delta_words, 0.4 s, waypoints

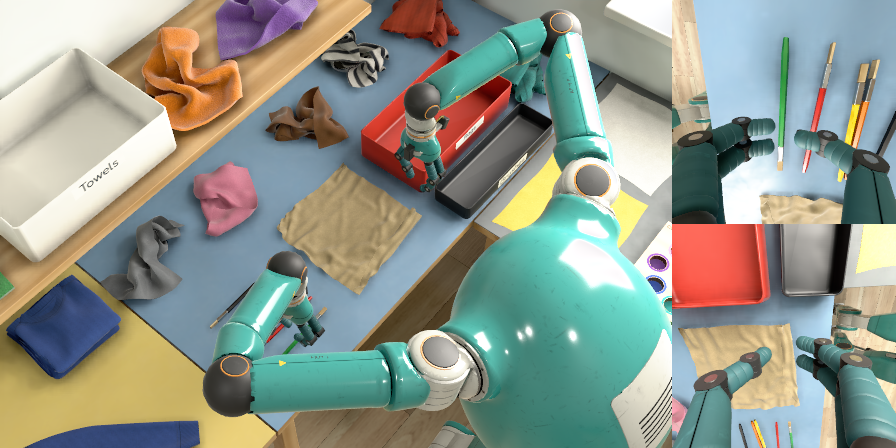R 121 1478 1144, 1 100 -1, 76 -2 -65, 27, tips 0 -22 146, 12 21 147, -12 21 147. L -142 1571 831, -1 100 1, -78 -1 62, 18, tips 0 19 129, 12 -16 131, -12 -17 130. Base. Camera 1614, -3 82 57, 100 4 0

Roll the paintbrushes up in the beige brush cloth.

R open 1t500500500i500500500m500500500 L left 1 down 4 near 1 open 1t500499500i500499500m500500500
